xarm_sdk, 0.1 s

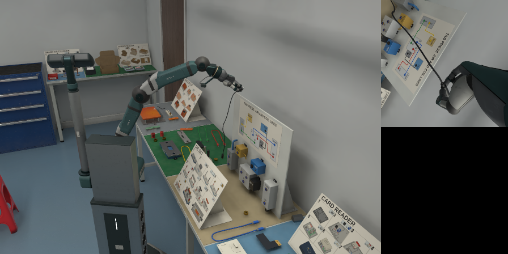R 74 -645 1502, -55 -74 -39, 84 -47 -28, 2, tips 18 34 106, 18 58 108, 6 45 62. Base. Camera -1502 -586 2063, 89 11 -44, 12 -99 0
arm.set_servo_cartesian([74.5, -645.2, 1502.0, -144.2, 61.0, 93.0])
arm.set_gripper_position(22)
arm.move_thumb(17.9, 33.9, 106.3)
arm.move_index(18.3, 58.0, 108.2)
arm.move_middle(6.3, 44.6, 62.0)
base.move(0.0, 0.0, 0.0)

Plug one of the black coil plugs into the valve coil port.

arm.set_servo_cartesian([81.0, -645.7, 1502.1, -138.1, 59.5, 100.4])
arm.set_gripper_position(0)
arm.move_thumb(18.9, 43.6, 102.2)
arm.move_index(20.2, 47.1, 101.2)
arm.move_middle(6.3, 44.6, 62.1)
